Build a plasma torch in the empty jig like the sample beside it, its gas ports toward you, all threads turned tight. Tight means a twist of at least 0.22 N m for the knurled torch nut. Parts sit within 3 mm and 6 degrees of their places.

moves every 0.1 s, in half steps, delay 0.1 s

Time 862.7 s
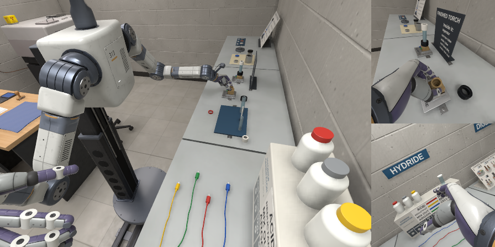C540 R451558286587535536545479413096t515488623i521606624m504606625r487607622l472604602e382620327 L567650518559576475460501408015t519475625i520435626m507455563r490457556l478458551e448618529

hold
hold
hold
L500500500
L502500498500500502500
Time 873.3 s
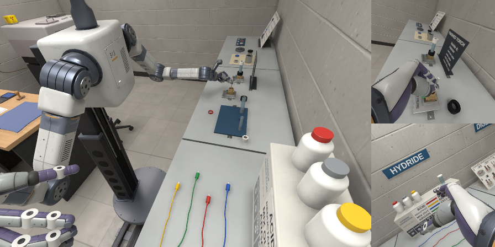C540 R451558286587535536545479413096t515488623i521606624m504606625r487607622l472604602e382620327 L568639517578561488482504402000t515462625i516445626m507456566r490459560l479460554e448620527

L500512500
L500512500
L500512500
L500510500
L500510500
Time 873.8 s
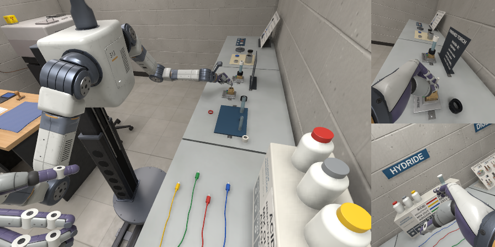C540 R451558286587535536545479413096t515488623i521606624m504606625r487607622l472604602e382620327 L568641517578561488482504402000t515462625i516445626m507456566r490459560l479460554e448620526

L500508500
hold
hold
Lt500495498i501506498r500500499
Lt500498499i500502499
Lt500501500i500499500r500500501
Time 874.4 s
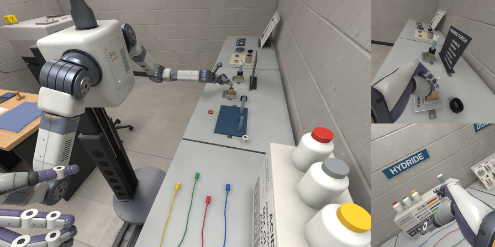C540 R451558286587535536545479413096t515488623i521606624m504606625r487607622l472604602e382620327 L568643517578561488482504402000t515462625i516445626m507456566r490459560l479460554e448621525

Lt500503500i499496500r500500501
Lt500505500i499495500
Lt500516500i499484499m500500502r500500502l500500502
Lt500512500i499487500m500499504r500501503l500501504
Lr500501504l500501504
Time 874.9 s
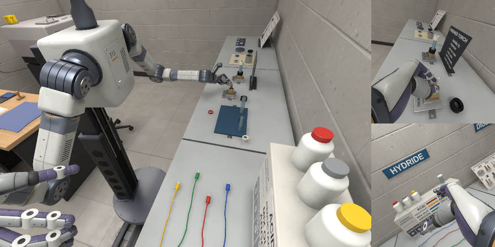C540 R451558286587535536545479413096t515488623i521606624m504606625r487607622l472604602e382620327 L568643517578561488482504402007t515469625i515439626m507456567r491459561l479460555e448621525

Lt500501500i500498500m500499503
Lr500500502l500500502
Lm500500502
Lr499500501
Lm499500502
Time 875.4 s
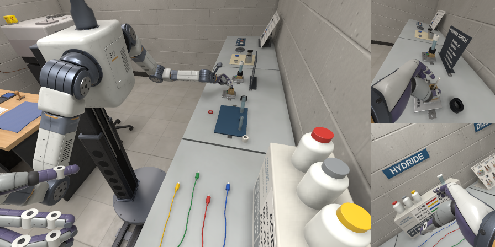C540 R451558286587535536545479413096t515488623i521606624m504606625r487607622l472604602e382620327 L568643517578561488482504402019t515476625i515430626m507455571r491460565l478461559e448621525

Lm499500501r500500501
L498496500m500501501
L484482503m500501501
L468470500
L461466480500504498500m500500501e473494521
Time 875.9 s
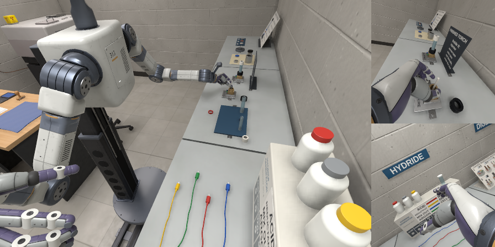C540 R451559286587535536545479413096t515488623i521606624m504606625r487607622l472604602e382620327 L567641517578561488482504402018t515476625i515430626m506456573r490460566l478461560e447620526

L464474450500510498500
L476488421498516500500
L487500399498518500500e501516476
L491504387500520500500e508518468
L492506385500522500500e510518464
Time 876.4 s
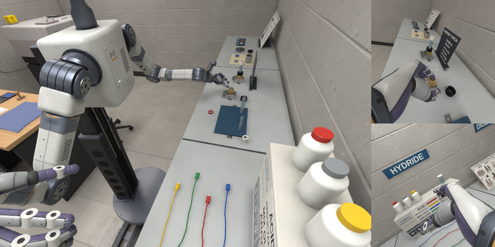C540 R451558286587535536545479413096t515488623i521606624m504606625r487607622l472604602e382620327 L559636503577560481473503404018t515476625i515430626m506456574r490460566l478461560e443622526

L489504387498522500500e510518462
L489506389498520498500e510518462
L489504387498520498500e512518459
L491504389498522498500e514516459
L491504389498522500500e516514457
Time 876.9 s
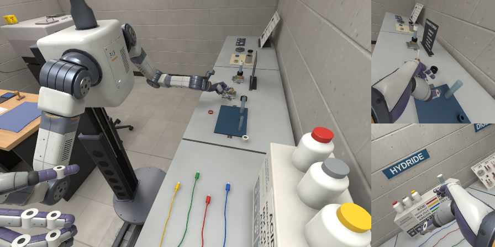C540 R451558286587535536545479413096t515488623i521606624m504606625r487607622l472604602e382620327 L556638474573560467457503410018t515476625i515430626m506456574r490460566l478461560e446626516

L491506389500522500500e516512455
L491504389500520500500e518512451
L491506393498520500500e516510451
L497508402498518500500e516508455
L502512418500514498500e518504459
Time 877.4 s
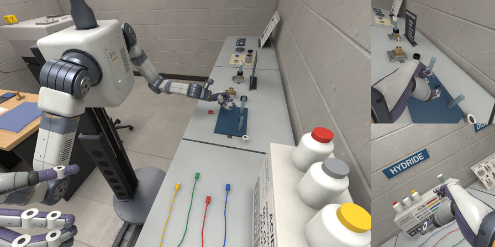C540 R451559286587535536545479413096t515488623i521606624m504606625r487607622l472604602e382620327 L554639445566559454441502419018t515476625i515430626m506456574r490460566l478461560e450630504

L511520444500508500500
L520524467
L517518487
hold
hold
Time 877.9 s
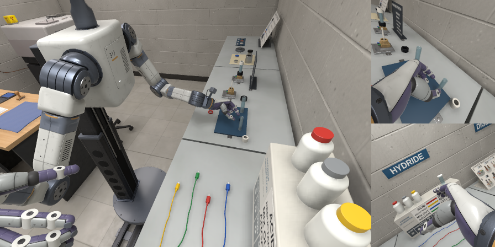C540 R451559286587535536545479413096t515488623i521606624m504606625r487607622l472604602e382620327 L556643432563559449436502423018t515476625i515430626m506456574r490460566l478461560e454630496

hold
hold
L510510494
L519520487
L523526481502502498500
